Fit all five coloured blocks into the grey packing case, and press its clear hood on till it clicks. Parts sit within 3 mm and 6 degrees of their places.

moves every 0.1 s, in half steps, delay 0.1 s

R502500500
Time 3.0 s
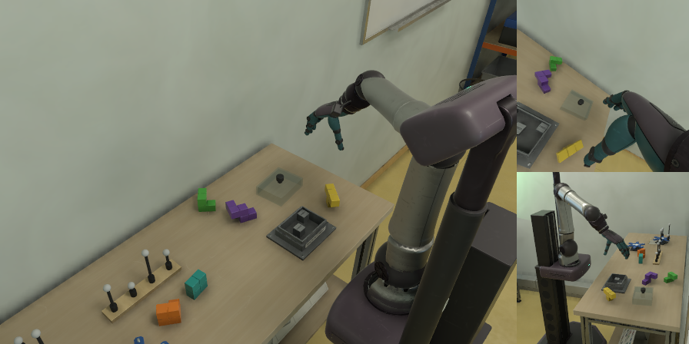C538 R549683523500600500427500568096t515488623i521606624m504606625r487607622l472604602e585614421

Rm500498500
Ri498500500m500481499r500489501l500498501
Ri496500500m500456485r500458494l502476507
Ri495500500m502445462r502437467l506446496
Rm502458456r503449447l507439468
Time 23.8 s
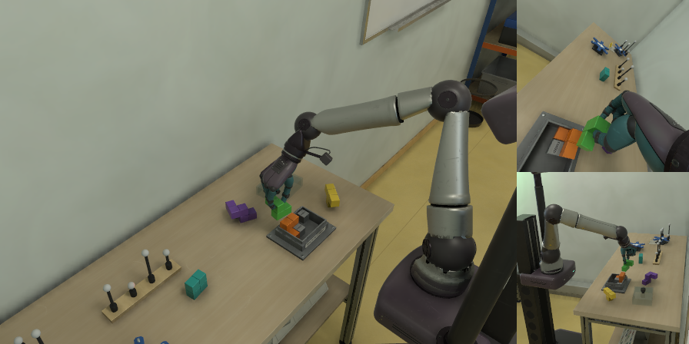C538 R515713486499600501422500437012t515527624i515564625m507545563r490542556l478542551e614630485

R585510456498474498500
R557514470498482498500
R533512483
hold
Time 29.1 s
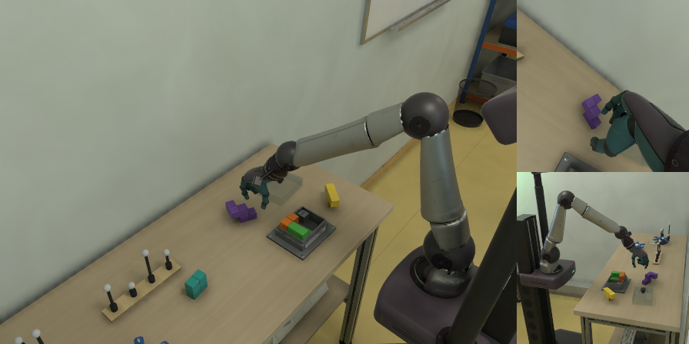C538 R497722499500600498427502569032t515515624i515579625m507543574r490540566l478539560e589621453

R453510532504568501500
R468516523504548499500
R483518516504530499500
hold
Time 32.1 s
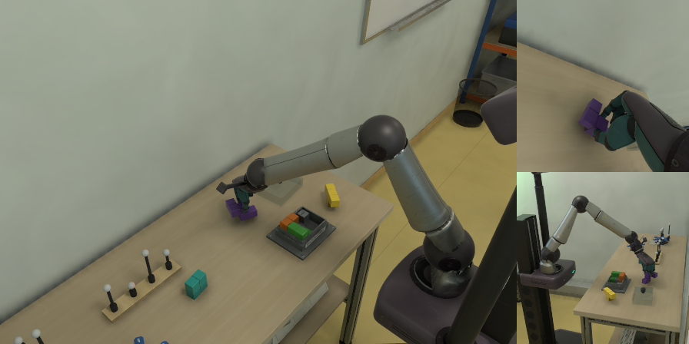C538 R489732505500600500460500592010t515529624i515566625m507544569r490540561l479540555e568630447

R571402478498484500500m500500497r500501497l500501498
R606418469500476500500
R635446459500468500500m500500497r500501498l500501498
R650472454500464500500
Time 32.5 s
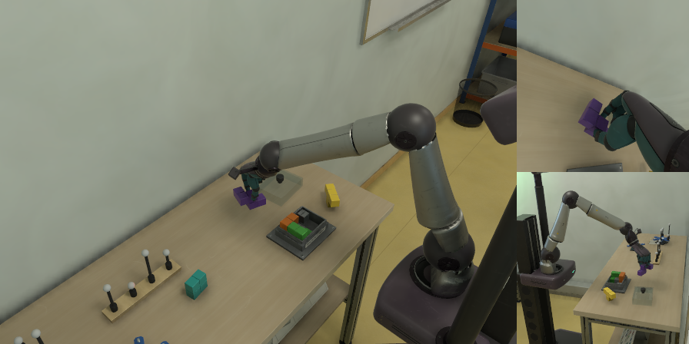C538 R498717502500600500453500588010t515529624i515566625m507544565r490541558l479540553e583622445

R655488451500462500500
R655498451500462500500m500501499r499501499l500501499
R642502455500466500500
R621506462500470500500
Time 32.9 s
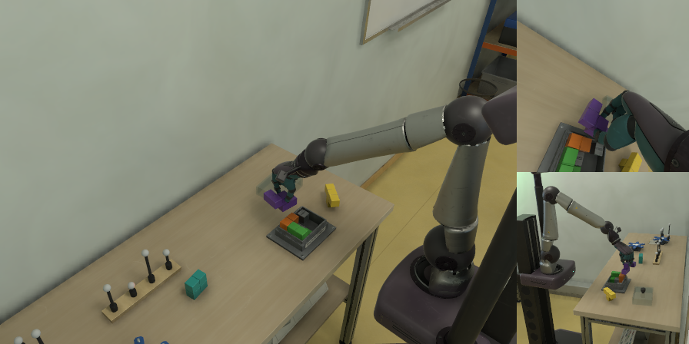C538 R523713494500600500436500577011t515529624i515566625m507544563r490541557l478541551e608615438

R592510471500478500500
R562514482500486498500
R535512489500492498500
R517508495
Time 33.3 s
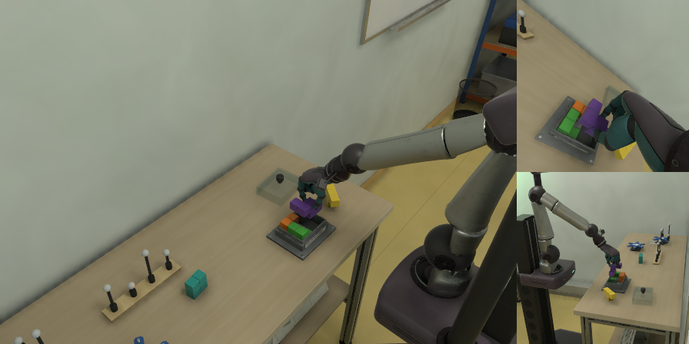C538 R539715489499600501426499567011t515529624i515566625m507545563r490542556l478542551e623615431

hold
hold
hold
R504504499498498502500
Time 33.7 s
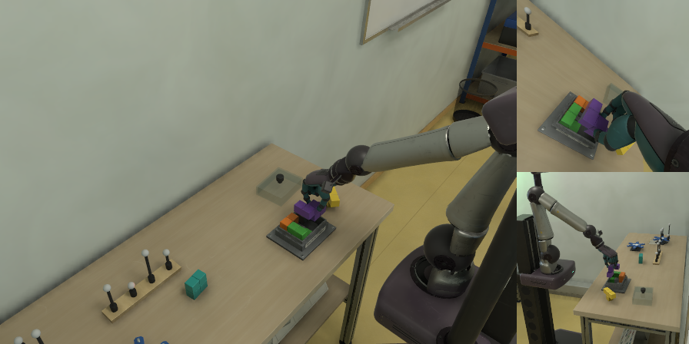C538 R541716488500600500425500566011t515529624i515566625m507545563r490542556l478542551e624615430

R504510499497498505500
R504516499
R504518501
R502524502
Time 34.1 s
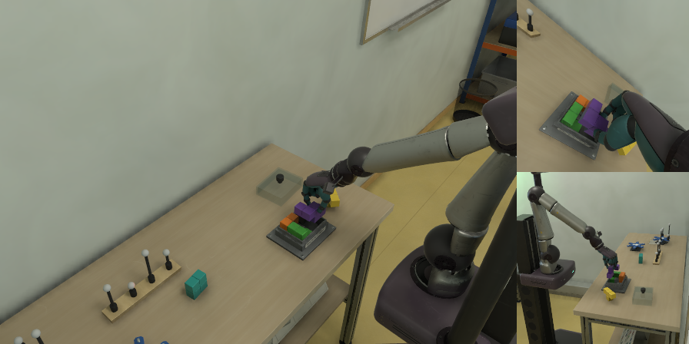C538 R542718488498600499424499565011t515529624i515566625m507545563r490542556l478542551e624615430

R502530500
R502538500
R502542500
R502544500
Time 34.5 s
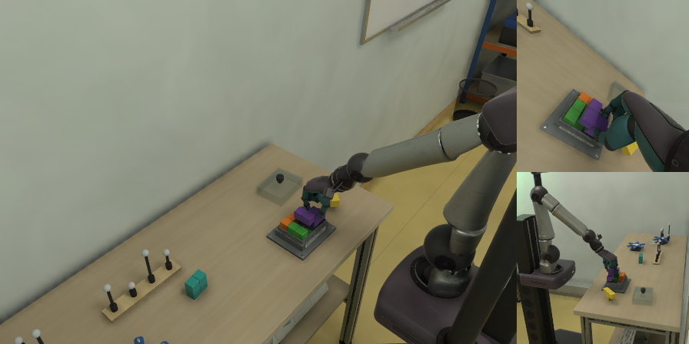C538 R542723488498600499424499565011t515529624i515566625m507545563r490542556l478542551e620614432

R502544500
R502540500
R502534500
R502524500
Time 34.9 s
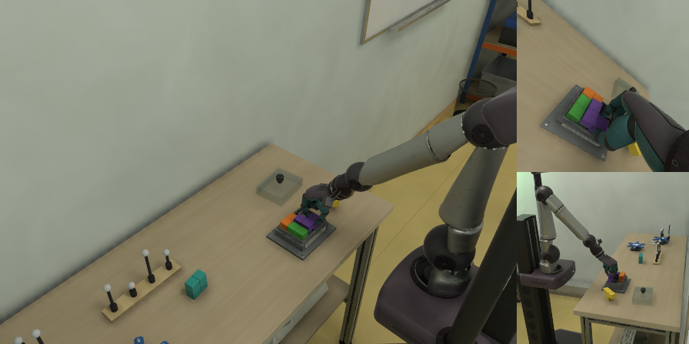C538 R542730488498600499424499565011t515529624i515566625m507545563r490542556l478542551e614614435

R502516502
R502508502
hold
hold
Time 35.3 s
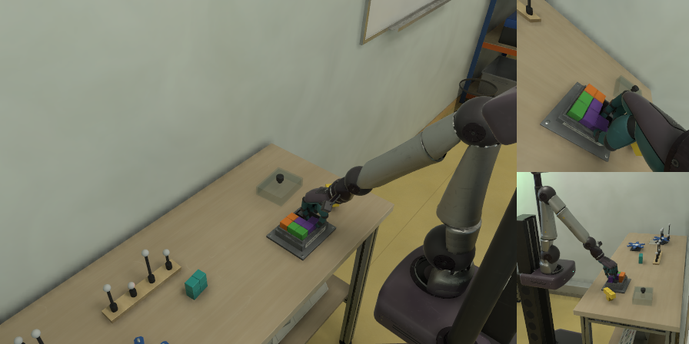C538 R542733488498600499424499565011t515529624i515566625m507545563r490542556l478542551e611615437

Rt500516495r500501499
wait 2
Rt500508498i501492498
R502498500t501500500i500499500r500499500
R502496500t500498500i500502500
R502492500t500496500i500504500
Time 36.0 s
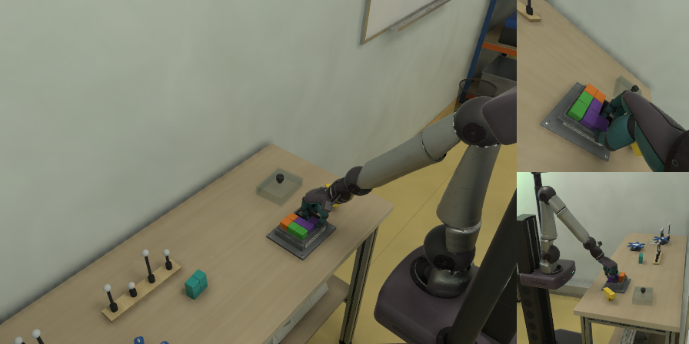C538 R542733488498600499424499565012t515529624i515566625m507545563r490542556l478542551e611615437

R502478500502498498500t500488500i500511500m500499503r500499502l500499501
R502462502501498496500t500487500i500513500m500499506r500499504l501498505
R508460509501494496500t500490500i500508500r500499507l500499504
R512466518502488498500t500496500m499500506l501498504
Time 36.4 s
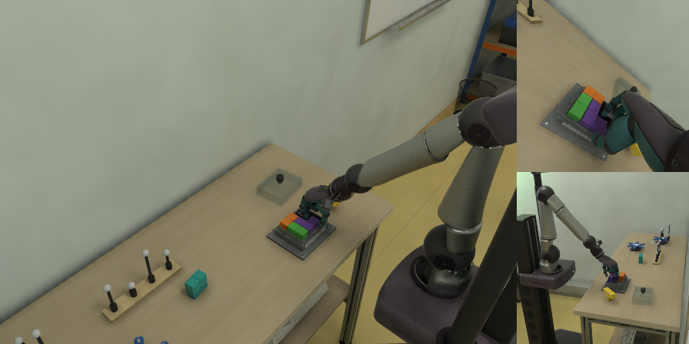C538 R542730488499600499424500565027t515519624i515577625m507544566r490541558l478541552e614614436

R515472525500484500500m499500506r500499503l501499504
R516476527500480500500r500500502l501499504
R516476527500480502500r500500502
R519478533500476500500r500500502
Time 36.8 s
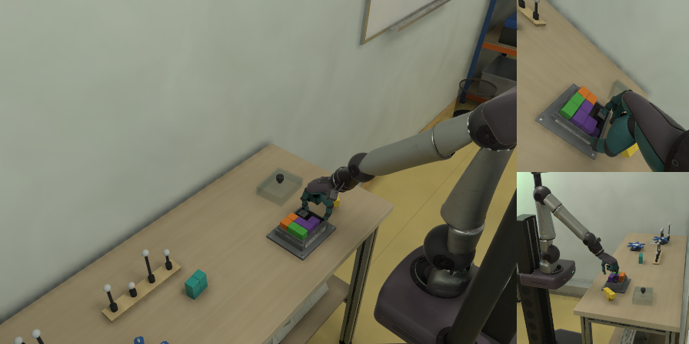C538 R544725491501600499419501559032t515514624i515579625m506543573r490540563l479539558e617614434

R525484544500468500500r500500502l500500501
R529488555500460500500
R531490563500456502500
R537494574500448502500e438506547
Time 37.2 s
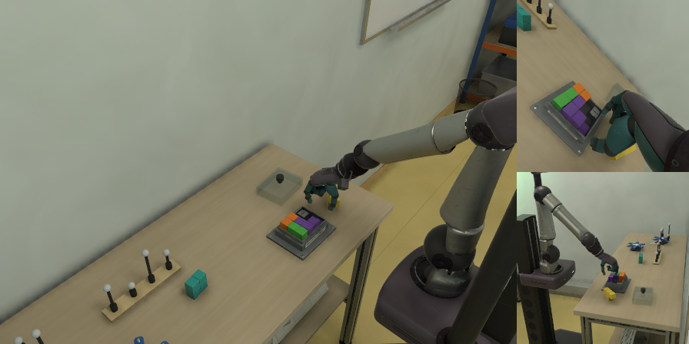C538 R548722497501600499411501545032t515514624i515579625m506544574r490540566l479539560e615614435

R549498592501436504500
R555504601500428502500
R554510597500432502500
R544514577500446502500
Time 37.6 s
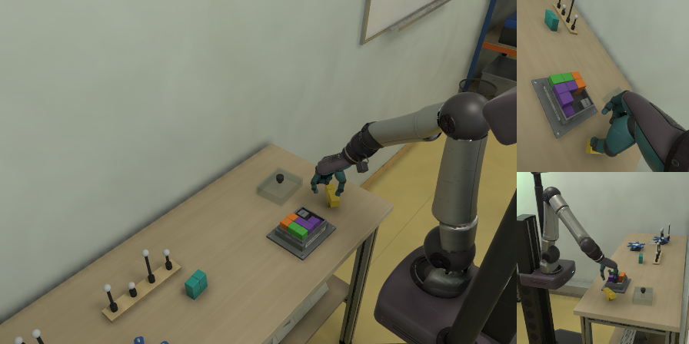C538 R554722511500600499401501514032t515514624i515579625m506544574r490540566l479539560e604616446

R530518549500464502500
R517516525500480502500
hold
R505504503
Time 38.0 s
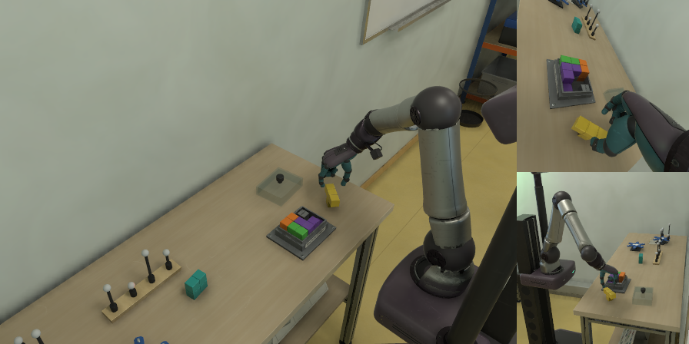C538 R560725521500600500401500489032t515514624i515579625m506544574r490540566l479539560e596620459

hold
hold
hold
R502514500t500505500i500495500
R502530500500500498500
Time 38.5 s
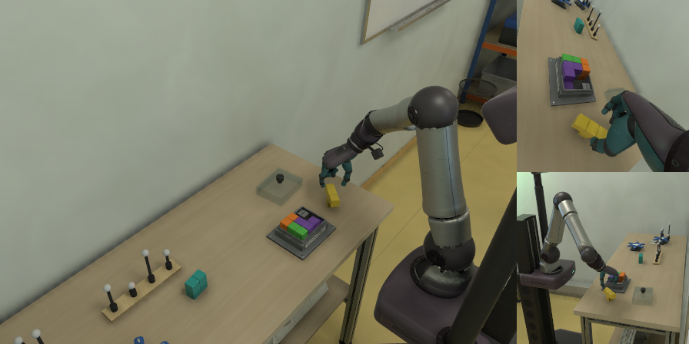C538 R560725522500600500401500487032t515514624i515579625m506544574r490540566l479539560e596621460

R502542500t500505500i500495500
R502544500t500504500i500496500
R504538499t500504500i500496500
R504528499i500496500
